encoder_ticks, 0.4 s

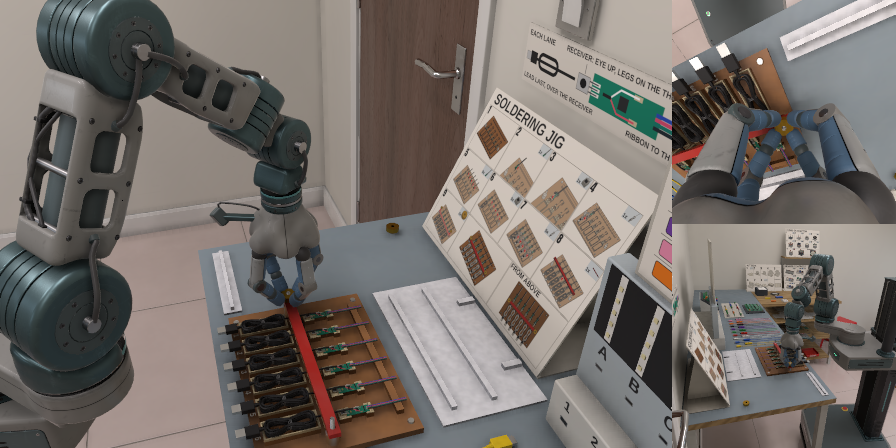R joints 35 -83 19 117 0 44 13, 425 162 854, 0 0 -100, 82 57 0, 18, tips 0 -19 157, 19 0 157, 0 18 157, -18 0 157. Torso joints 552. Base. Camera 454 -601 1459, 5 84 -53, 100 -7 -2
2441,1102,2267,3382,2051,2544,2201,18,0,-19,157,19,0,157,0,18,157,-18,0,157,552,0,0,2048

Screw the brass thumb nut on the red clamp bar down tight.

2412,1133,2251,3405,2049,2538,2805,4,0,-4,149,-4,0,144,0,-5,144,6,0,143,552,0,0,2048
